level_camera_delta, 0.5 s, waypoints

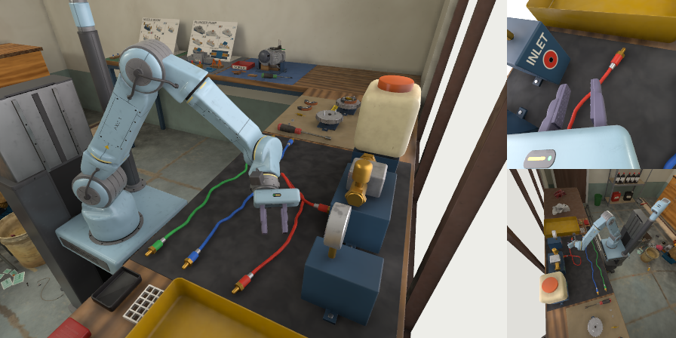R 24 465 461, 2 52 -85, -100 1 -2, 33. Base. Camera 1405, -1 55 83, 100 1 0

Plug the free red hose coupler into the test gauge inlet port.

R444539446514563498500 B500500500
